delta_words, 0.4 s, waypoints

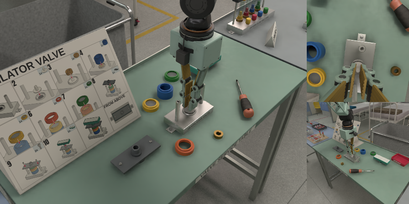R 114 669 771, 0 100 0, 70 -1 -71, 10. Camera 736, 0 66 75, 100 0 0

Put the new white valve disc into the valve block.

R down 7 tipaway 0 close 10
